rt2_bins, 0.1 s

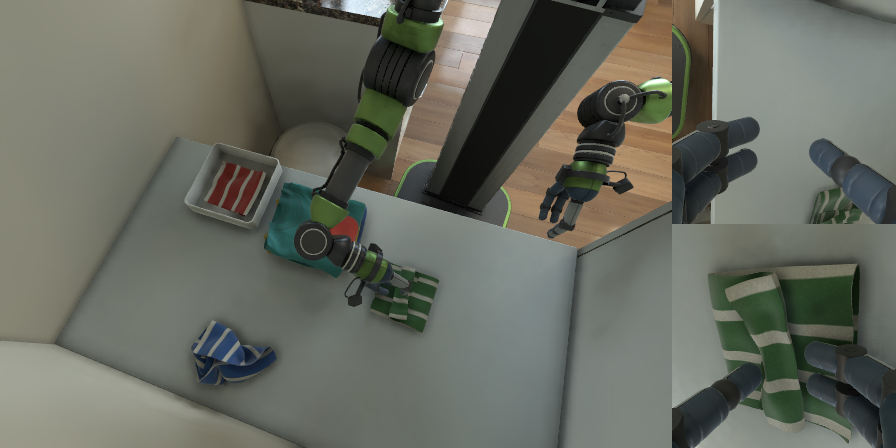R 524 -97 36, -3 53 -85, 5 -85 -53, 28, tips 0 -23 145, 12 22 147, -12 22 147. L 283 148 127, 42 7 -91, 89 14 42, 33, tips 0 25 146, 12 -24 147, -12 -25 147. Base. Camera 709 -109 831, -32 -20 -93, -43 90 -5

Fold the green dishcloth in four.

0 128 125 129 128 128 128 196 128 128 128 128 128 128 128 128 128 128 128 128 128 128 128 189 128 128 128 128 128 128 128 128 128 128 128 128
